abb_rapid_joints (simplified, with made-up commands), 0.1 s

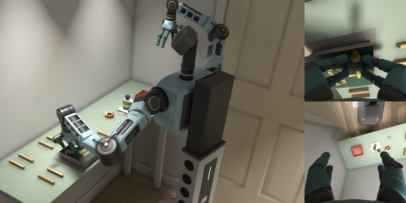R joints 150 49 -114 89 127 -114 -50, 406 -269 415, 0 0 -100, 0 100 0, 112, tips 19 -66 131, 19 66 131, -19 66 131, -19 -66 131. L joints -31 61 34 114 -108 98 9, 335 456 34, 0 -9 -100, 100 3 0, 25, tips 19 20 109, 19 -21 109, -19 -21 109, -19 20 109. Torso joints 643. Base. Camera -856 1266 1104, 58 -66 -48, -72 -69 8
T_ROB_R: MoveAbsJ [149.5,48.9,-113.6,88.7,127.5,-113.9,-50.2], v10, fine, tool0;
T_ROB_R: g_MoveTo 111.7;
T_ROB_R: Set_thumb [18.6,-65.9,131.1];
T_ROB_R: Set_index [18.6,65.7,131.2];
T_ROB_R: Set_middle [-18.6,65.7,131.2];
T_ROB_R: Set_ring [-18.6,-65.7,131.2];
T_ROB_L: MoveAbsJ [-31.3,61.4,33.8,114.0,-107.6,97.9,8.9], v10, fine, tool0;
T_ROB_L: g_MoveTo 25.0;
T_ROB_L: Set_thumb [18.6,20.3,108.9];
T_ROB_L: Set_index [18.6,-20.9,109.2];
T_ROB_L: Set_middle [-18.6,-20.6,108.6];
T_ROB_L: Set_ring [-18.6,20.3,108.8];
Set_torso [643.0];
Set_base [0.0,0.0,0.0];

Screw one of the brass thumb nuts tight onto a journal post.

T_ROB_R: Set_thumb [18.6,-65.8,131.2];
T_ROB_L: MoveAbsJ [-27.2,58.4,32.3,114.0,-111.6,98.3,44.5], v200, fine, tool0;
T_ROB_L: Set_thumb [18.6,20.3,108.8];
T_ROB_L: Set_index [18.6,-21.0,109.1];
T_ROB_L: Set_middle [-18.6,-20.8,108.8];
T_ROB_L: Set_ring [-18.6,20.5,108.9];
